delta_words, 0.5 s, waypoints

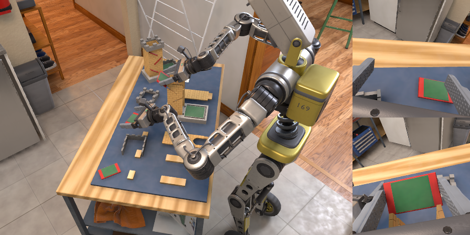R -57 782 1079, -85 51 15, 17 0 99, 81. L -207 897 942, -82 44 37, 42 1 91, 110. Base. Camera 1001, 0 69 72, 100 0 0

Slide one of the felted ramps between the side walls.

R right 16 down 12 near 3 tipaway 0 close 10 L right 0 tipaway 0 B500500500
